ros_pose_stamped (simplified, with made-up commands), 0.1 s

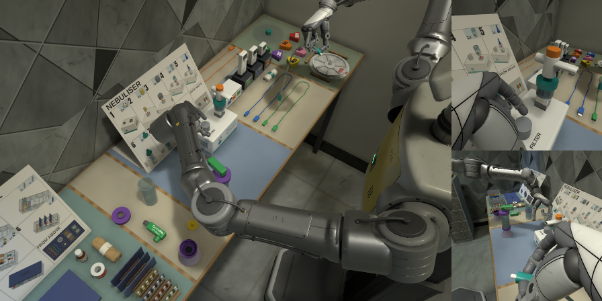R 361 -489 1137, -37 43 -82, 76 65 0, 1, tips 18 38 122, 19 62 124, 7 49 68, -11 47 60. L 659 -159 973, -51 -35 -78, -56 83 0, 38, tips 13 -14 134, 16 -89 135, 7 -47 80, -11 -44 72. Base. Camera 331 572 1915, 19 -56 -81, -94 -35 2
right_pose: {position: {x: 0.3605, y: -0.4886, z: 1.1373}, orientation: {x: -0.397, y: -0.867, z: -0.124, w: 0.273}}
right_gripper: {position: 0.0009}
right_thumb: {thumb_x: 0.0177, thumb_y: 0.0383, thumb_z: 0.1216}
right_index: {index_x: 0.0188, index_y: 0.0621, index_z: 0.1236}
right_middle: {middle_x: 0.0069, middle_y: 0.0486, middle_z: 0.0676}
right_ring: {ring_x: -0.0109, ring_y: 0.0469, ring_z: 0.0603}
left_pose: {position: {x: 0.6592, y: -0.1594, z: 0.9725}, orientation: {x: 0.278, y: -0.903, z: 0.099, w: 0.314}}
left_gripper: {position: 0.0381}
left_thumb: {thumb_x: 0.0125, thumb_y: -0.0135, thumb_z: 0.1338}
left_index: {index_x: 0.0164, index_y: -0.0888, index_z: 0.1353}
left_middle: {middle_x: 0.0066, middle_y: -0.0469, middle_z: 0.0802}
left_ring: {ring_x: -0.0107, ring_y: -0.0437, ring_z: 0.0716}
base: {forward: 0.0000, left: 0.0000, turn_left: 0.000}

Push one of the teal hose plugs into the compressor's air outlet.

right_pose: {position: {x: 0.3604, y: -0.4893, z: 1.1381}, orientation: {x: -0.393, y: -0.869, z: -0.123, w: 0.274}}
right_gripper: {position: 0.0000}
right_thumb: {thumb_x: 0.0186, thumb_y: 0.0515, thumb_z: 0.1167}
right_index: {index_x: 0.0219, index_y: 0.0488, index_z: 0.1170}
right_middle: {middle_x: 0.0069, middle_y: 0.0480, middle_z: 0.0679}
right_ring: {ring_x: -0.0108, ring_y: 0.0462, ring_z: 0.0606}
left_pose: {position: {x: 0.6593, y: -0.1595, z: 0.9725}, orientation: {x: 0.278, y: -0.903, z: 0.099, w: 0.314}}
left_gripper: {position: 0.0384}
left_thumb: {thumb_x: 0.0128, thumb_y: -0.0134, thumb_z: 0.1338}
left_middle: {middle_x: 0.0068, middle_y: -0.0470, middle_z: 0.0806}
left_ring: {ring_x: -0.0106, ring_y: -0.0437, ring_z: 0.0721}
base: {forward: -0.0001, left: 0.0000, turn_left: 0.000}
